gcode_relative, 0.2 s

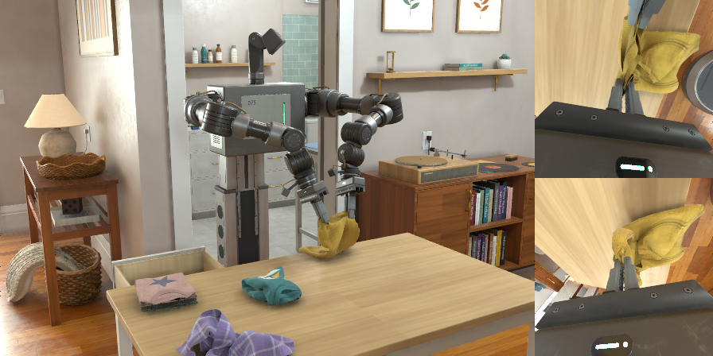R 606 -39 935, 36 26 -90, -93 0 -37, 4. L 605 62 934, 35 -26 -90, -93 0 -36, 7. Base. Camera 2083 -1007 1445, -87 45 -21, 46 89 -1

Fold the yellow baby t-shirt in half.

T1 G91 G1 X2.1 Y-0.1 Z1.6 A0.2 B-0.2 C0.0 S0.0
T2 G91 G1 X1.0 Y-0.5 Z1.0 A0.0 B-0.4 C0.0 S5.1
